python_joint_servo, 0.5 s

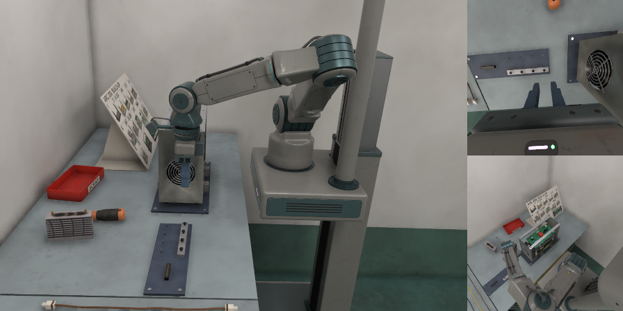R joints 82 -55 95 124 61 67 -19, 378 236 151, 0 0 -100, 0 -100 0, 22. Torso joints 505. Base. Camera 320 1250 639, -6 -92 -38, -100 4 6
arm.servo_j([1.437, -0.953, 1.658, 2.170, 1.071, 1.172, -0.334])
arm.gripper.move(0.022)
torso.move(0.505)
base.move(0.000, 0.000, 0.000)

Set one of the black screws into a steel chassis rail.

arm.servo_j([1.512, -1.034, 1.824, 2.205, 1.240, 1.070, -0.420])
